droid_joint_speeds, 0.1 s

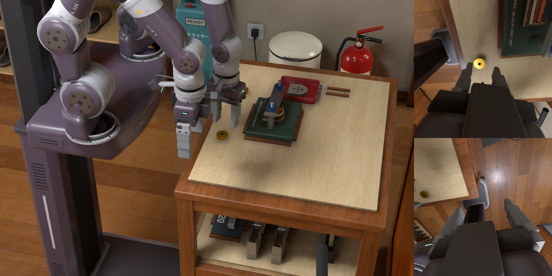R joints -3 -13 29 125 0 40 4, 298 -176 195, -1 0 -100, 0 -100 0, 94. L joints -21 8 40 114 -1 18 95, 322 92 72, 0 1 -100, 96 -29 0, 46. Torso joints 683. Base. Camera 659 -1408 1162, -20 77 -60, 97 25 -1

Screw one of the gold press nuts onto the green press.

[0.00, -0.01, 0.00, 0.01, 0.00, 0.00, 0.00, 0.00, -0.03, -0.02, 0.09, 0.06, 0.10, -0.21, 0.10, 0.51, 0.000, 0.000, 0.000, 0.00]
